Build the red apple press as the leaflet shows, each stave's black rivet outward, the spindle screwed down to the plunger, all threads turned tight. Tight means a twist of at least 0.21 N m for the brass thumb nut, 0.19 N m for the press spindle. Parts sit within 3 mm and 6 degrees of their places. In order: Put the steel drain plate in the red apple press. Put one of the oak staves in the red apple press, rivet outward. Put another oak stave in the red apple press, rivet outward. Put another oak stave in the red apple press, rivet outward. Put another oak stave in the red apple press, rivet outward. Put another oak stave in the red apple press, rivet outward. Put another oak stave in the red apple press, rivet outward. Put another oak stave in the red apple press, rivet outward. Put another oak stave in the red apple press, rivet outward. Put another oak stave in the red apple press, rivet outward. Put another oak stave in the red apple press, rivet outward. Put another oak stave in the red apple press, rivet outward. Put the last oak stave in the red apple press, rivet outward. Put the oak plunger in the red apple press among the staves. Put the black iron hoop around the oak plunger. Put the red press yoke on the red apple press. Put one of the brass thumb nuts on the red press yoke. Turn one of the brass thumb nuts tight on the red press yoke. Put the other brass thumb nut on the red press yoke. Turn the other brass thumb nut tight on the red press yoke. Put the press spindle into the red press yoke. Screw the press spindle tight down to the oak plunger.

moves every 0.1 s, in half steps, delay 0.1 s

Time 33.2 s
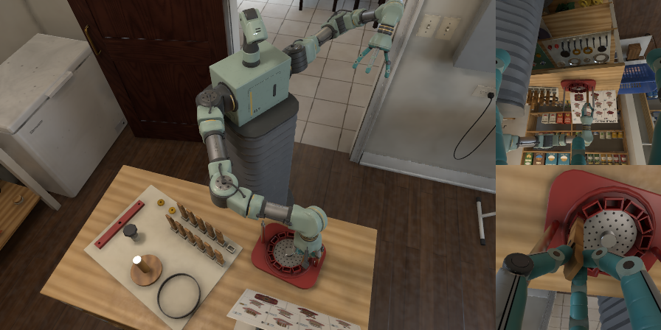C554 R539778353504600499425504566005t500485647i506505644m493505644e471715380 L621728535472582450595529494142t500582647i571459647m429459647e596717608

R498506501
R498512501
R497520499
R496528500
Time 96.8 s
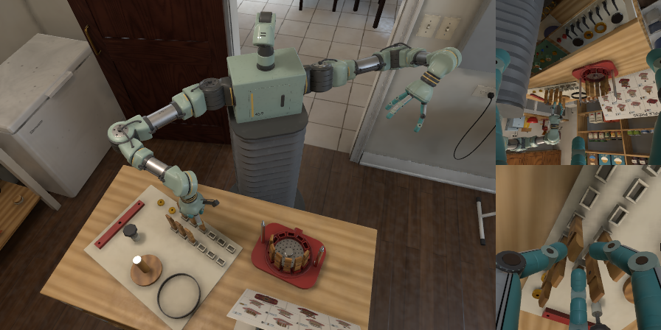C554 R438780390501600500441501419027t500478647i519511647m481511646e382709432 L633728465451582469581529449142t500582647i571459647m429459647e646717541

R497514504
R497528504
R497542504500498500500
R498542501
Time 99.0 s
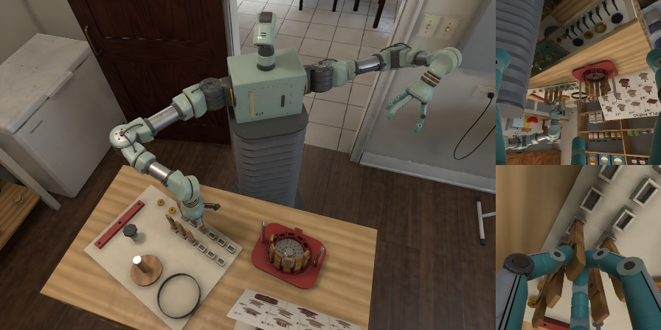C554 R438787390500600500442500419006t500485646i506506645m493506644e382712431 L633728465451582469581529449142t500582647i571459647m429459647e646717541

Rt500513493
hold
R498490501t500514493i498490496m501492497
R498456501500502500500
R504416503500506500500
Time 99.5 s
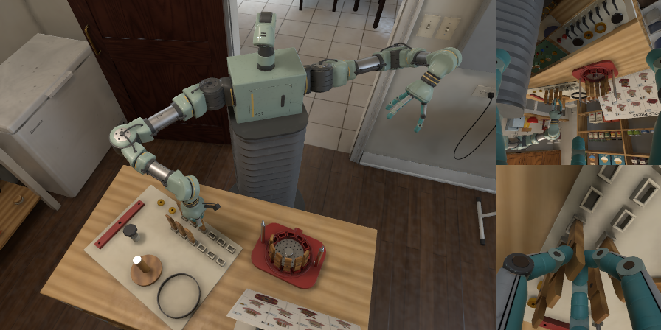C554 R438787390500600500442500419006t500485646i506506645m493506644e382712431 L633728465451582469581529449142t500582647i571459647m429459647e646717541

R529378503500518500500
R561362510500530500500i499490497m500492498
R605374512500540500500i499489497m501491498
R638398516502546499500t500516491i497488495m502490496
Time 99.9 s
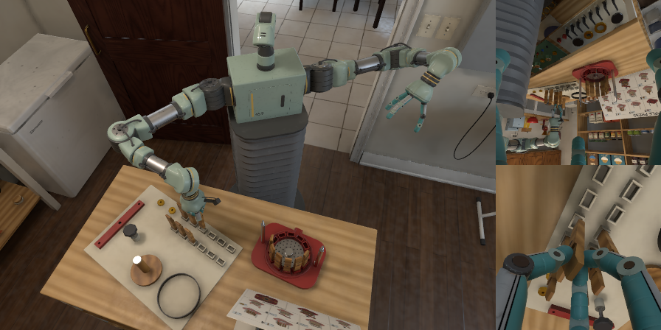C554 R441772390500600499436500423006t500485647i506506644m493506644e383707430 L632728465451582469581529449142t500582647i571459647m429459647e646717541

R663426517502548499500t500518490i496487494m504488495
R676448512501550497500t500513493i500490497m499491498
R682464505501550497500t500515492i498489496m501490497
R683476495501550497500t500516491i497488495m502489496
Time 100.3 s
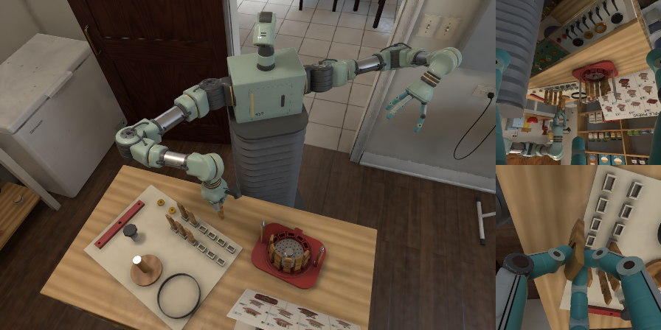C554 R464759392500600500419500441006t500485647i506505644m493506644e397701416 L633728465451582469581529449142t500582647i571459647m429459647e646717541

R683486482501550497500t500519490i495487494m504488495
R681496469499548498500t500516492i487491491m512492492
R680506457498548496500
R675516443498548496500
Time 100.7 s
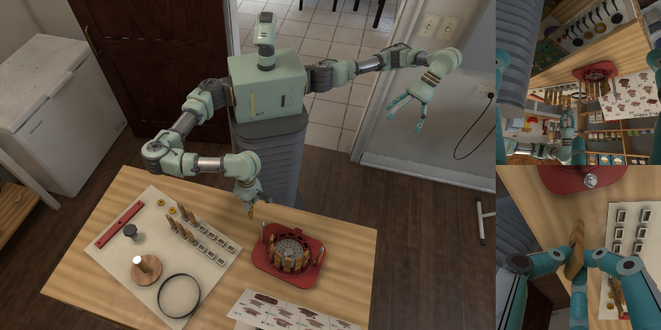C554 R493756390501600500406501465005t500485647i506505644m493505644e423700402 L633728465451582469581529449142t500582647i571459647m429459647e646717541

R668526429500550496500
R658536418500550496500
R643548406499548498500
R628560398499546498500
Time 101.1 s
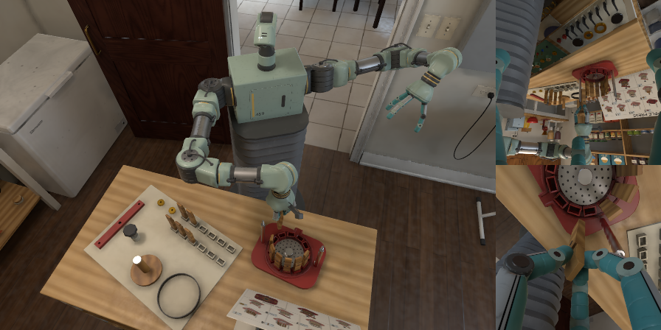C554 R520759380502600500400502490005t500485646i505506644m494506644e450703396 L633728465451582469581529449142t500582647i571459647m429459647e646717541

R604574405499542498500
R578580420498536496500
R547564447496524497500
hold
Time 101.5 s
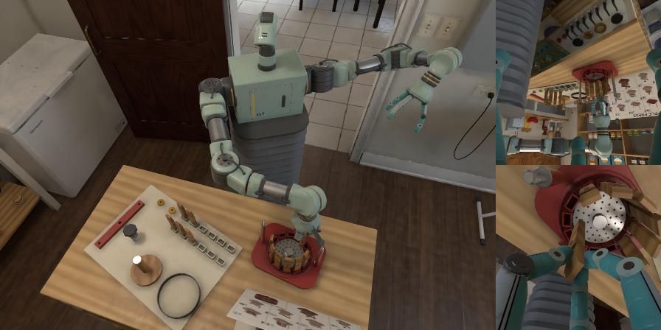C554 R539770365503600501401502514005t500485646i505506644m494506644e474710397 L633728465451582469581529449142t500582647i571459647m429459647e646717541

hold
R496502497497502499500t500511495i494492495m506493496
hold
hold
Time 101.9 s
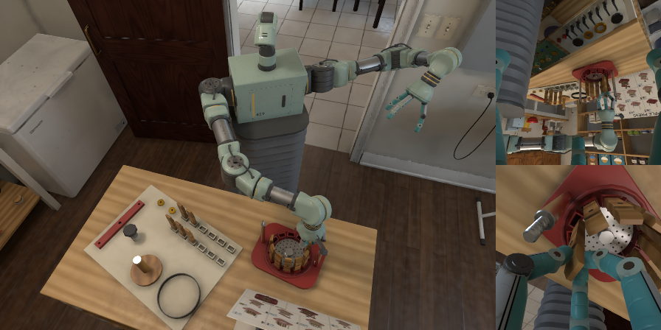C554 R542775361503600499402503519005t500485646i505506644m494506644e479713398 L633728465451582469581529449142t500582647i571459647m429459647e646717541

R498506501499502494500
R501512502498502487500
R498514501
R496510502
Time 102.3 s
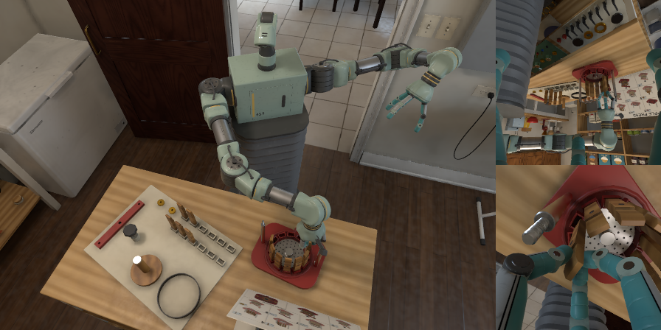C554 R542776361505600499402506520005t500485647i506506644m493506644e478714398 L633728465451582469581529449142t500582647i571459647m429459647e646717541

R496506502
R497506504
R497506504
R497506504
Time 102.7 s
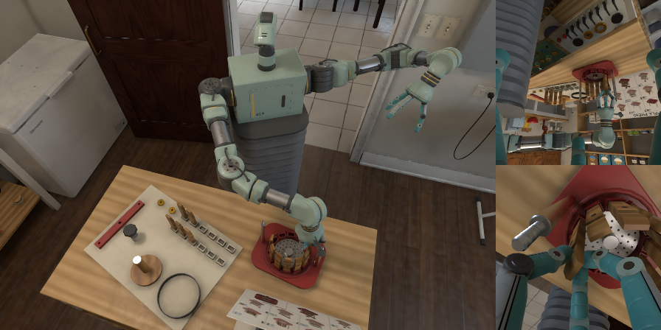C554 R542778361509600498403509521005t500485647i506506644m493506644e476716398 L633728465451582469581529449142t500582647i571459647m429459647e646717541

R497506504
R496506502
R496512502
R496518502
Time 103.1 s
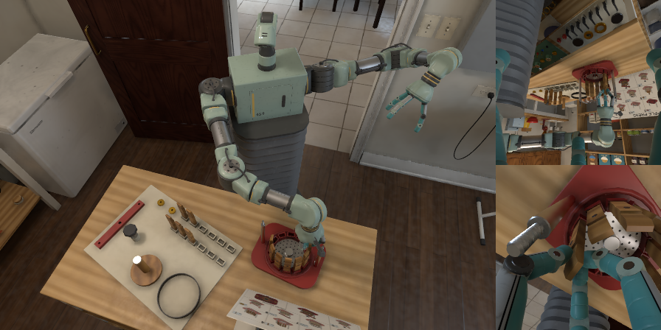C554 R542779361509600498403509521005t500485647i506506644m493506644e476717398 L633728465451582469581529449142t500582647i571459647m429459647e646717541

R497526504i493493495m506494496
R497530504
R497522504
hold
